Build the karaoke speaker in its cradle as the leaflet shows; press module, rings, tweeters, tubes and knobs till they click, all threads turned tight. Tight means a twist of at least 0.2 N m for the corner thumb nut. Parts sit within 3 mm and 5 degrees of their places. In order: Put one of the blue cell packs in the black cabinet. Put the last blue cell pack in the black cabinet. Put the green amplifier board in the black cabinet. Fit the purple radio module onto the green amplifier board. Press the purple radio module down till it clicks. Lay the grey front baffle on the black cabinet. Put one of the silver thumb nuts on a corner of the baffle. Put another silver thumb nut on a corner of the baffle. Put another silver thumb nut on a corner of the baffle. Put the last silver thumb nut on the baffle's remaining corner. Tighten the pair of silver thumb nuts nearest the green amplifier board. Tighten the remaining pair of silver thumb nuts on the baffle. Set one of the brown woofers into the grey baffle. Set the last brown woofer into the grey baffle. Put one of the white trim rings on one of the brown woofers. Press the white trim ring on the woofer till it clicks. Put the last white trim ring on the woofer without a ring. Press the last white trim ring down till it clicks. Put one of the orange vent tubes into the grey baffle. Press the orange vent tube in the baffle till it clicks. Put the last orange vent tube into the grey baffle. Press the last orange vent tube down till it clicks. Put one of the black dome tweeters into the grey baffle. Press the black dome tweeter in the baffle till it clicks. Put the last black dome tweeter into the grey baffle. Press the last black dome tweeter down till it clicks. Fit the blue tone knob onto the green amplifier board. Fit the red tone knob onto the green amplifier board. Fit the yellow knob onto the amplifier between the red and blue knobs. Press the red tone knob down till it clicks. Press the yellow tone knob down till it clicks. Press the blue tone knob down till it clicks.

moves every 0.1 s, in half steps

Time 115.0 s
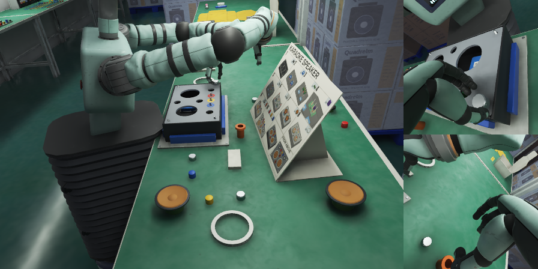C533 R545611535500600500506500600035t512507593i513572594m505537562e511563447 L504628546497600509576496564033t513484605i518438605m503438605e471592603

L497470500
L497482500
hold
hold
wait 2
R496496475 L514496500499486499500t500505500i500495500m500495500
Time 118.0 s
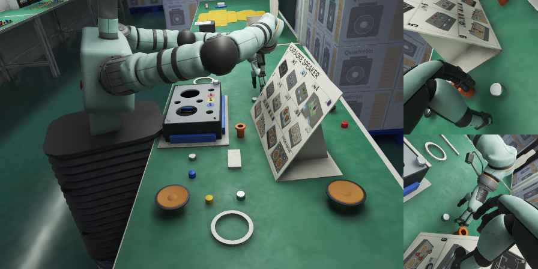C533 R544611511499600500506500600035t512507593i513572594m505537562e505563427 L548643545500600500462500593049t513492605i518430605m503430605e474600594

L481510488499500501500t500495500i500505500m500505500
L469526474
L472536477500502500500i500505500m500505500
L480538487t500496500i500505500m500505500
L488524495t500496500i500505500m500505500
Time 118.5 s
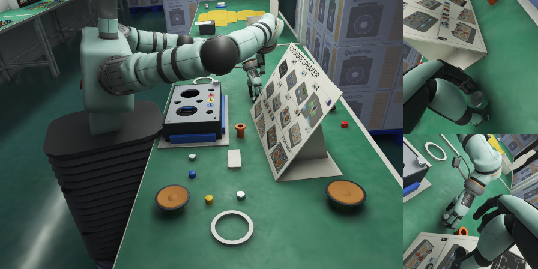C533 R544611511499600500506500600035t512507593i513572594m505537562e505563427 L543652540500600500463500593036t513486605i518437605m503437605e472605595

Lt500496500i500505500m500505500
Lt499495500i500505500m500505500
Lt499495500i500506500m500505500
Lt500494500i500506500m500505500
Lt500494500i500506500m500505500
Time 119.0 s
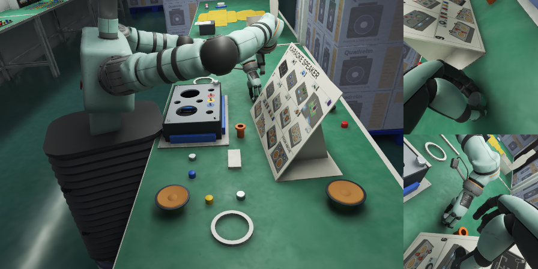C533 R544611511500600500506500600035t512507593i513572594m505537562e505563427 L543652540500600500463500593022t513479605i518445606m503445605e471606595

Lt500494500i500506500m500505500
Lt500498499i500502499m500501500
Lt501493498i500504498m500501499
Lt501487496i499507497m500502498
Lt501484495i499509497m500504498
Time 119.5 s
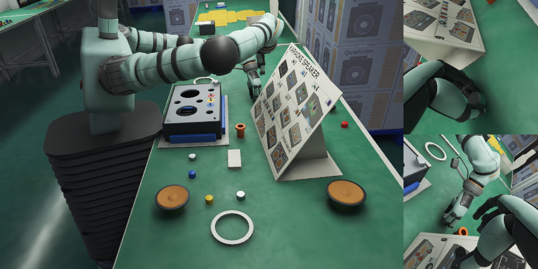C533 R544611511499600500506500600035t512507593i513572594m505537562e505563427 L543652540500600500463500593018t513477604i518447605m503446605e471606595

hold
L497492500i499510497
L494472497t501487496
L486452492500502500500
L460440476500508500500
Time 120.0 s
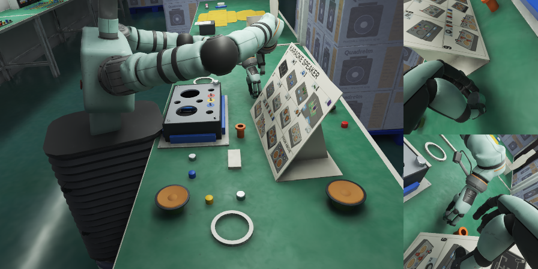C533 R544611511499600500506500600035t512507593i513572594m505537562e505563427 L541645538500600500464500593017t513476604i517447605m503446605e472603596

L436436457500514500500
L422436446499518499500
L415440442499520499500
L412446439499522501500
L410452438499522501500
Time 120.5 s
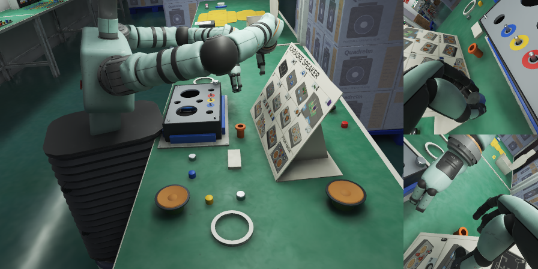C533 R544611511499600500506500600035t512507593i513572594m505537562e505563427 L519630523501600500481500598017t513476604i517447605m503446605e471597602

L407458435499522501500
L406464434499522501500
L404474433500524500500
L403480431500524500500
L403486431497524500500
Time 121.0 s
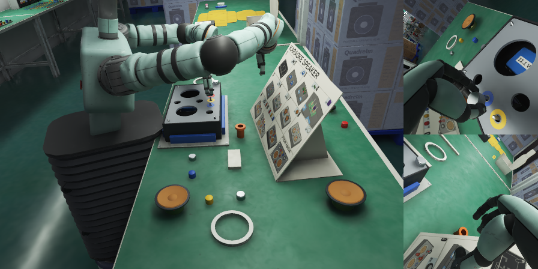C533 R544611511499600500506500600035t512507593i513572594m505537562e505563427 L494623504502600500503500600017t513476604i517447605m503446605e474592596

L403494431497524500500
L403498434499522501500
L403500434500522500500
L406506434499522499500
L413510441497522500500
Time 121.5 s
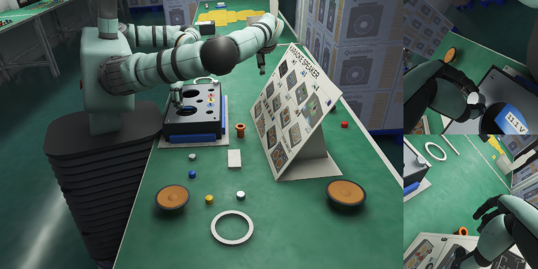C533 R544611511499600500506500600035t512507593i513572594m505537562e505563427 L468624485503600499524501597017t513476604i517447605m503446605e478591581

L430512454499516501500
L451510468499510501500
L474506484499506499500
L491500497
hold
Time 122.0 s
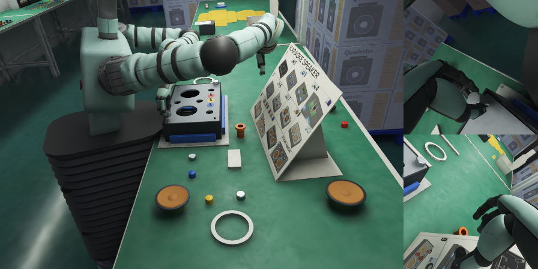C533 R544611511499600500506500600035t512507593i513572594m505537562e505563427 L460626479503600498531501595017t513476604i517447605m503446605e479593572

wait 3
L499498501
hold
hold
L500506500499500504500t500487496i500510497m501505498
L499516499499500507500
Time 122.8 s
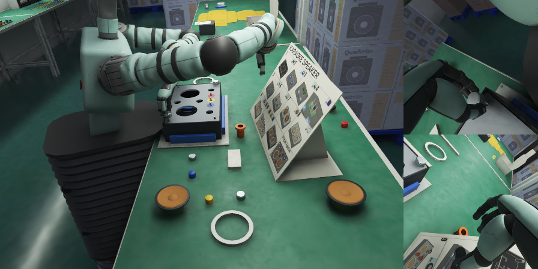C533 R544611511500600500506500600035t512507593i513572594m505537562e505563427 L460628479500600497531502595017t512477604i518447605m503446605e479594572

L497514500
L497508500
L497508500
L496508502
hold
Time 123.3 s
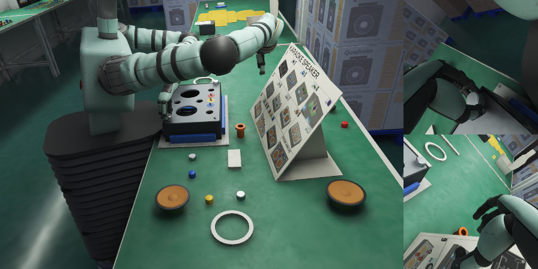C533 R544611511500600500506500600035t512507593i513572594m505537562e505563427 L460630479499600497531503595017t511477604i518448605m504446604e478597572

L499506501
Lt503486497i499508498
hold
L497502503
L497488503
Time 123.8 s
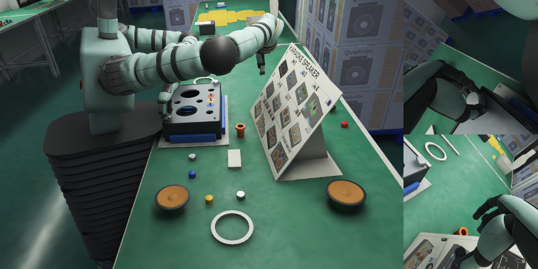C533 R544611511499600500506500600035t512507593i513572594m505537562e505563427 L460630479499600497531503595017t511477604i518448605m504446604e478596573

L499476501
L497478500
hold
hold
hold
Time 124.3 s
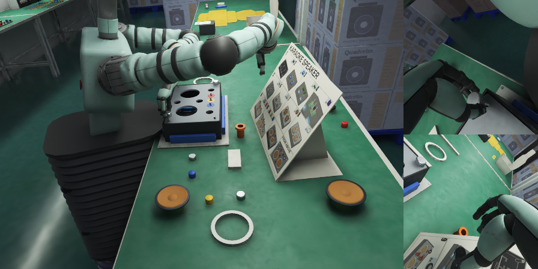C533 R544611511500600500506500600035t512507593i513572594m505537562e505563427 L460627479499600497531503595017t512477605i518447606m504446604e479594572

L500506500503500503500
L499514499504500507500
L499512499
L497508500
L499508501
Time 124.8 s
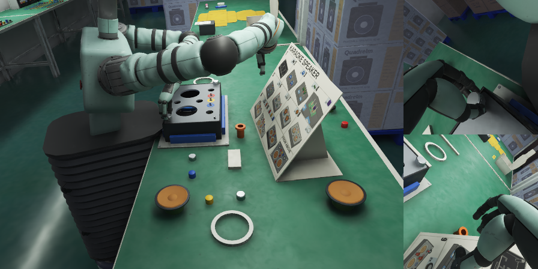C533 R544611511499600500506500600035t512507593i513572594m505537562e505563427 L460630478496600499531502595017t512477605i518448606m504446604e479596571

L497508503
L497508503
hold
Lt503487496m500504499
hold
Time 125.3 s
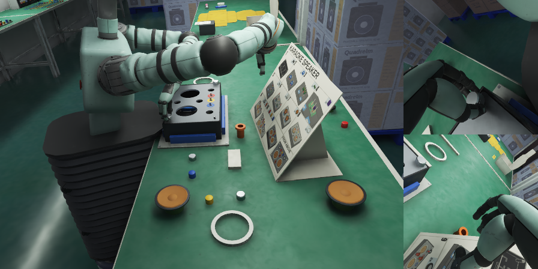C533 R544611511499600500506500600035t512507593i513572594m505537562e505563427 L460630478496600499531502595017t512477604i518448606m503446604e478596572

L499504501
L499490501
L497476503
L496478502
hold
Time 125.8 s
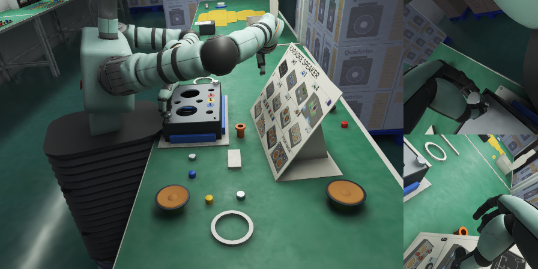C533 R544611511499600500506500600035t512507593i513572594m505537562e505563427 L460627478496600499531502595017t513477604i518447606m503446605e479593571

hold
L499496501
L499498501
L499504501499500499500
L497512500496500499500
L497512500
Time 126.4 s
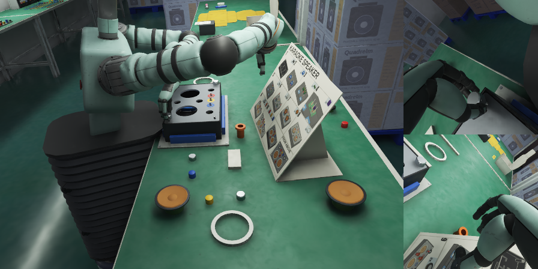C533 R544611511499600500506500600035t512507593i513572594m505537562e505563427 L460629478496600498531503595017t513477604i518447606m503446605e479595572

L497508503t501487497i500510496
L499508501
L497508500
hold
hold
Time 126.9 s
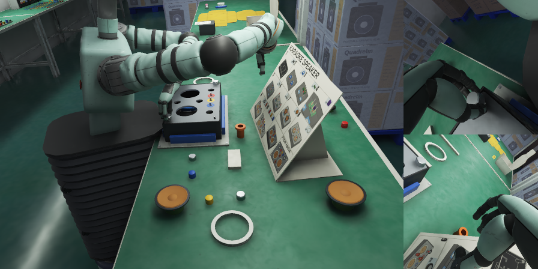C533 R544611511500600500506500600035t512507593i513572594m505537562e505563427 L460630478497600497531503595017t513477604i519448605m503447604e478597572

hold
L499488501
L497474503
L496478502
hold
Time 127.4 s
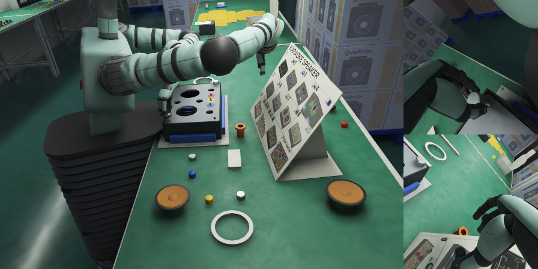C533 R544611511499600500506500600035t512507593i513572594m505537562e505563427 L460627478497600498531503595017t513477605i519448605m503447604e479594572

hold
hold
L497506500500500494500
L494514500500500489500
L494512500
L496508502500500497500
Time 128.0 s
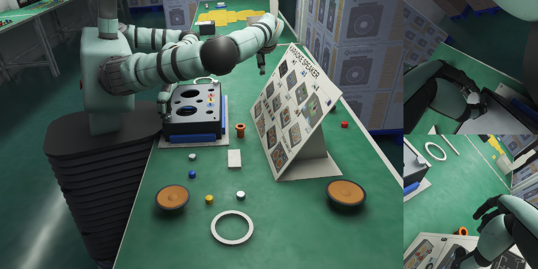C533 R544611511499600500506500600035t512507593i513572594m505537562e505563427 L460629478501600498531502595017t513477605i519448605m503447604e479595572

L497508503e499516501
L499508501e497518500
L499508501
hold
R497498500
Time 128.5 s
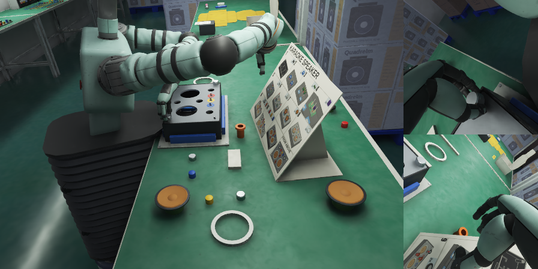C533 R544611511500600500506500600035t512507593i513572594m505537562e505563427 L460630478502600497531502595017t513477605i519449605m503447604e478596572

hold
L499502501
L499488501
L499476501
L497478503
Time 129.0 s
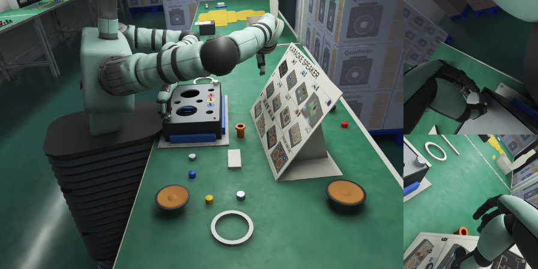C533 R544611511499600500506500600035t512507593i513572594m505537562e505563427 L460628478502600498531502595017t513477605i519449605m503447604e479594571

hold
Lt501485496i499508498
hold
hold
L499506501
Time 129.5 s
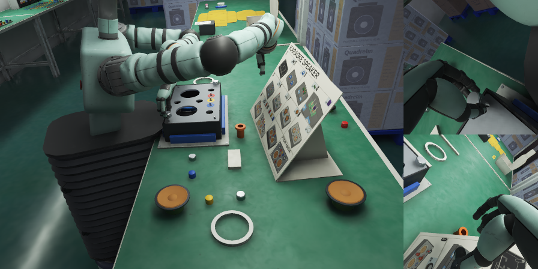C533 R544611511500600500506500600035t512507593i513572594m505537562e505563427 L460627478502600498531502595017t513477605i519448605m503446605e479594572

L499514501499500499500
L499512501
L497508503
L499508501
L499508501
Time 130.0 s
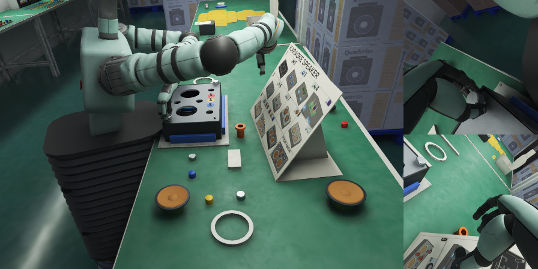C533 R544611511500600500506500600035t512507593i513572594m505537562e505563427 L460630478502600497531502595017t512477605i519448605m503446605e478596572

L497508503
hold
L499506501
hold
L499502501
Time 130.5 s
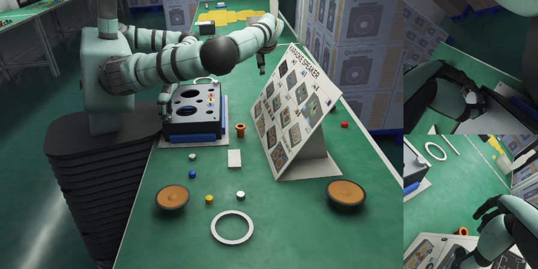C533 R544611511499600500506500600035t512507593i513572594m505537562e505563427 L460630478502600497531502595017t512476604i519448605m503446604e478597572

L499490501
L499476501t503487496
L497478500
L496490502
hold
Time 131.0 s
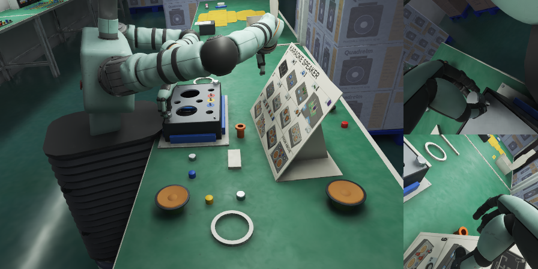C533 R544611511499600500506500600035t512507593i513572594m505537562e505563427 L460627478502600497531502595017t514476604i519448605m503446605e479594572

Li498510497
L496498502499500499500
L496506502496500499500
L494512503496500499500
L494512503t500487496i500510496
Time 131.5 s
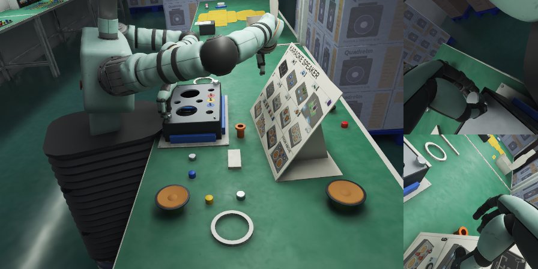C533 R544611511499600500506500600035t512507593i513572594m505537562e505563427 L460629478503600495531504595017t514476604i517447606m503446605e478596573

L496508502
L496508502
L497508500
hold
L499498501
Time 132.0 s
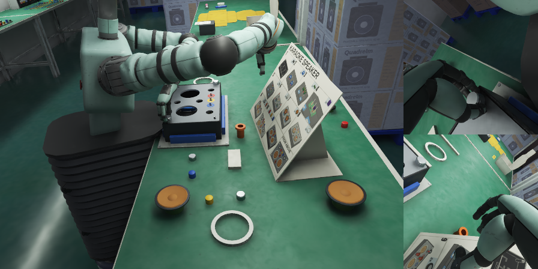C533 R544611511500600500506500600035t512507593i513572594m505537562e505563427 L459632479503600495531504595017t513477604i518448605m503446605e478598573

hold
hold
L499498501499520499500
L500498503499542499500
L500498503500566500500e498518473
L500498503501586499500
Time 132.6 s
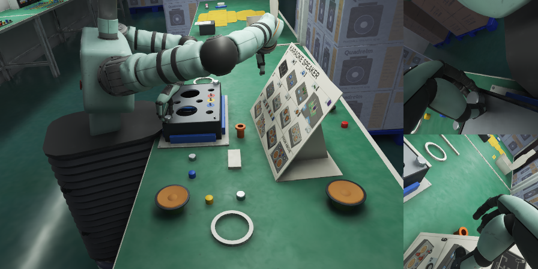C533 R544611511500600500506500600035t512507593i513572594m505537562e505563427 L460632479501600494565504576017t514476604i518448605m503446605e478600570

L500498503500594500500
L500498503500596500500e498474432
L500498503500596500500e499436425
L501498501501588499500t499488497m501505499
L501498501500554497500
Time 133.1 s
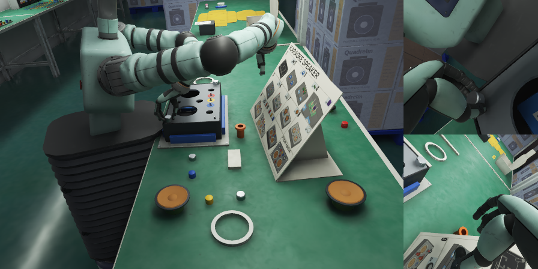C533 R544611511499600500506500600035t512507593i513572594m505537562e505563427 L460632479496600495600504506017t514476604i518448605m503446605e477591551

L500498503499518499500
L499498504500502500500
L499498501
hold
hold
Rt500499503i500502503m500500504
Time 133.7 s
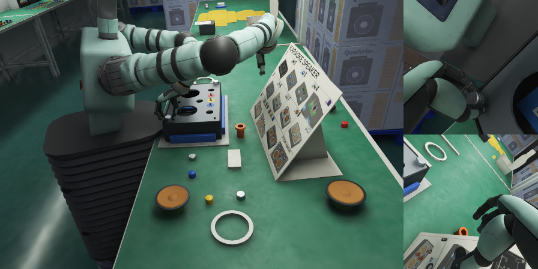C533 R544611511500600500506500600035t512507593i513572594m505537562e505563427 L460632479496600495600504498017t512477604i518448605m504446605e477590549

Rt502494508i501508508m499504519
Rt503488511i503513510m498523537
Rt502485507i504511507m498544537
Rt500489503i504504503m499546522
Rt498495500i502503500m500528505
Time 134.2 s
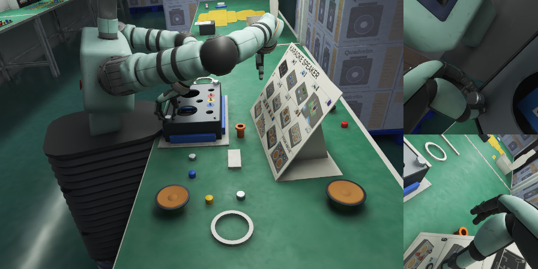C533 R544611511500600500506500600080t514491604i517587605m503580606e505563427 L460632479496600495600504498017t512477604i518448605m504446605e477590549

Rt498498499m500515499
hold
hold
Rt500499500
Lt502487496i499509497m500506497
Rt500502501i500499500m500498500 Lt501488497
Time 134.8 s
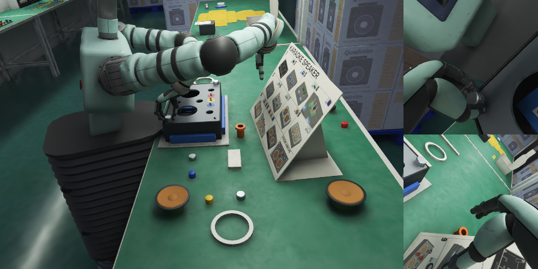C533 R544611511500600500506500600080t513489603i518588605m503590605e505563427 L460632479496600495600504498017t513476604i518448605m503446605e477590549

R487502491500496500500t500512502i500494501m500493501 Lt500494499i499504499m500503499
R469512471500490500500t500516501i500489500m500488500 Lt499500500i501500500m500500501
R449522449499484499500t500514500i500492499m500488500 Lt500501500i500499500m500499501
R431530433500478500500t500509500i500494499m500488500 Lt500502500i500499500m501498500
R419532422500472500500m500495500 Lt500502500i500498500m501498500
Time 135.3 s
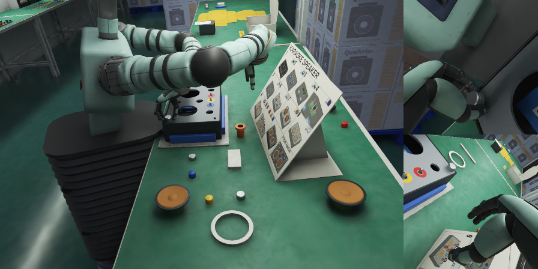C533 R532617498500600501492499600055t513507605i517575605m503574605e499565416 L460632479496600495600504498021t512479605i518446605m504443606e477590549

R415532418500470500500t500502500i500495500m500495500 Lt500503500i500497500m500497500
R414526417499470501500i500496500 Lt500505500i500492500m500494500
R412522415499470501500 Li499491500
R412516412499470501500t500505500i500499500m500498500 L497488503i499492500e503484500
R412510412499470501500t499500500m501500500 L497474503i499498500m500499500e503464500
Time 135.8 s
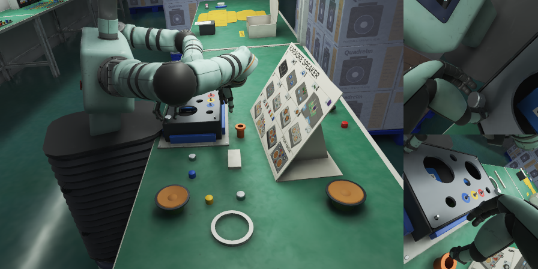C533 R509624474501600501465499594048t513510605i517571606m503570605e480565397 L460630479496600495600504498034t512483604i518436605m504437606e477589550

R411514414499470501500t500499500 L496468502i500501500e501470499
R414526417499470501500m500501500 L496468502i500502500e500484497
R422546425497474503500 L499476501
R433564434499478501500
R450566451499482501500
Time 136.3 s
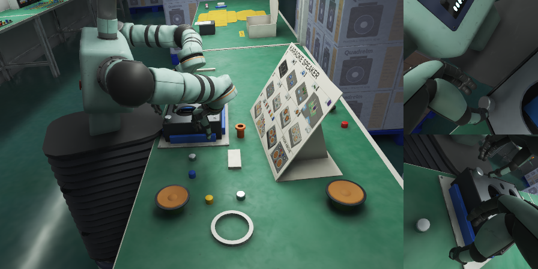C533 R488636454500600501444499583050t513508605i517571606m503571605e460560389 L460625479496600495600504498034t512484604i518438605m504437606e477583550

R466556469499488501500
R481536485499494501500
R491512495
hold
hold
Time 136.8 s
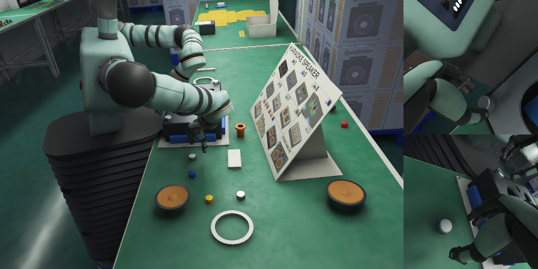C533 R485643450500600501440499580050t513508605i517571606m503571605e460560389 L460625479496600495600504498034t512484604i518438605m504437606e477584550

R494500500m500499500
R480512495499498499500t500505500i500496500m500495500
R466524493
R470534494i500496500m500495500
R480538495t500504500i500495500m500495500
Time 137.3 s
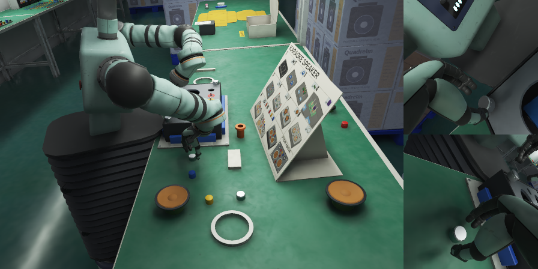C533 R480650449500600500440500580040t513513605i517566606m503565605e459561388 L460625479496600495600504498034t512484604i518438605m504437606e477584550

R490522499t500504500i501495500m500495500
R496504502499500499500t500504500i501494500m500495500
Rt500504500i500494500m500495500
Rt500504500i500494500m500495500
Rt500504500i500494500m500495500
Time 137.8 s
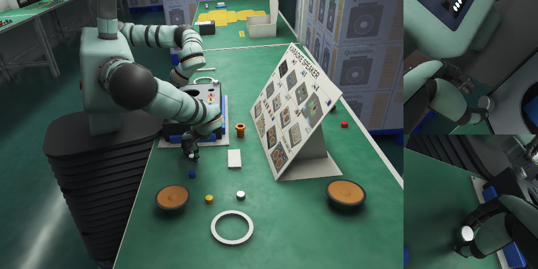C533 R479652448501600500440501580026t513519605i518557606m503557605e461561389 L460625479496600495600504498034t512484604i518438605m504437606e477584550

Rt500505500i500494500m500495500
Rt500505500i500494500m500495500
Rt499503500i500497500m500495500
Rt500502499i500497499m500499499
Rt500508498i499495498m500499499
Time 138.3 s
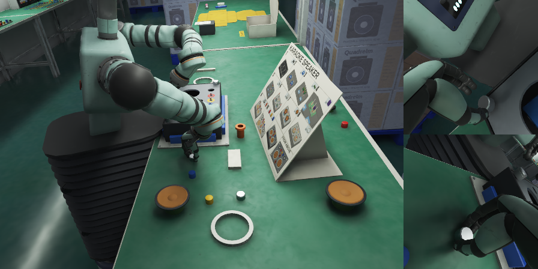C533 R479652448501600500440501580020t513520605i518553606m503553605e461561389 L460625479496600495600504498034t512484604i518438605m504437606e477584550

Rt501514496i499492497m500498498
Rt501516496i499490497m500496499
R499494501 L497496506500498500500
R500474503500502500500t501510498i500493498m500497499 L501494525500484500500
R505450510500506500500 L507492548501468499500
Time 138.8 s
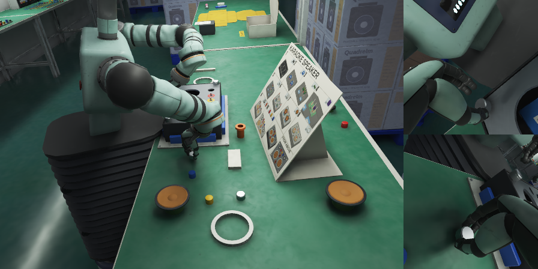C533 R480649449500600500441500580018t513522604i518553606m503553605e459561388 L461624483497600495600504507034t512484604i518438605m504437606e478584553

R521432530500520500500e479494496 L513490577501452499500
R537422551500534500500t501511497i499492497 L516488600500438500500
R549420562500542500500t501513496i499491497m501496498 L519486608500432500500
R553422566500546500500t501514496i499490497 L521486610501430501500
R552422570501548499500 L519486611503428503500
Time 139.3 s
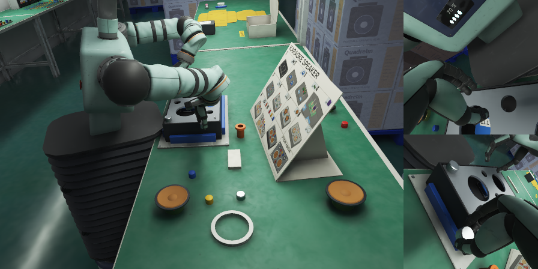C533 R492628463500600499472501596018t513522604i518552605m504553605e458559388 L467622510501600494578503563034t512484604i518438605m504437606e476584592

R549422573501546499500 L518486610503428503500
R537426581503538500500 L518486610501428501500
R522432591503526500500 L519486611501428501500
R499442600500508500500 L519486611503428503500
R475456603500492500500 L521486610503428503500
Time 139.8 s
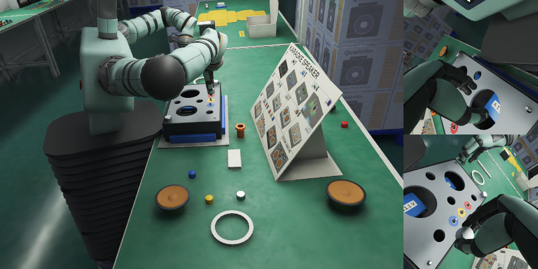C533 R498611488500600498494502600018t513522604i517552606m504553605e475561395 L472618541502600497518503598034t512484604i518438605m504437606e451579628

R454476599500478500500e596502567 L522486611501428501500
R438492596500468500500 L521486610501428501500
R434506594500470500500 L521486610501428501500
R435518596501478501500 L521486610503428503500
R438526596501486501500 L521486610503430503500
